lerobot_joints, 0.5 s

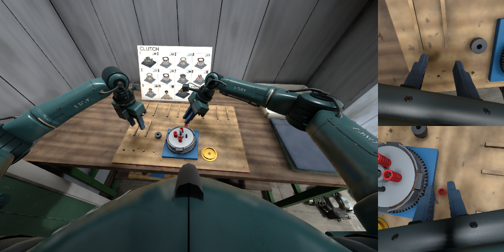R joints 77 19 -87 67 -71 67 -65, 524 12 74, -15 53 -83, 96 27 0, 22. L joints 63 45 -63 101 -107 100 26, 468 220 96, 0 -1 -100, -41 -91 1, 42. Torso joints 374. Base. Head 0 49. Camera 107 0 500, 66 0 -75, 0 -100 0
{"right_j1.pos": 76.9, "right_j2.pos": 18.8, "right_j3.pos": -87.1, "right_j4.pos": 67.0, "right_j5.pos": -70.7, "right_j6.pos": 67.1, "right_j7.pos": -64.6, "right_grip.pos": 20, "left_j1.pos": 63.4, "left_j2.pos": 45.0, "left_j3.pos": -62.7, "left_j4.pos": 100.8, "left_j5.pos": -106.8, "left_j6.pos": 100.2, "left_j7.pos": 25.6, "left_grip.pos": 38, "t1.pos": 374.5, "forward.pos": 0.0, "left.pos": 0.0, "turn_left.pos": 0.0, "pan.pos": -0.1, "tilt.pos": 48.8}

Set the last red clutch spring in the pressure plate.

{"right_j1.pos": 74.2, "right_j2.pos": 18.6, "right_j3.pos": -87.7, "right_j4.pos": 65.9, "right_j5.pos": -71.7, "right_j6.pos": 65.2, "right_j7.pos": -66.5, "right_grip.pos": 20, "left_j1.pos": 63.4, "left_j2.pos": 45.0, "left_j3.pos": -62.7, "left_j4.pos": 100.8, "left_j5.pos": -106.8, "left_j6.pos": 100.2, "left_j7.pos": 25.6, "left_grip.pos": 38, "t1.pos": 374.5, "forward.pos": -0.1, "left.pos": 0.0, "turn_left.pos": 0.0, "pan.pos": 0.0, "tilt.pos": 48.8}
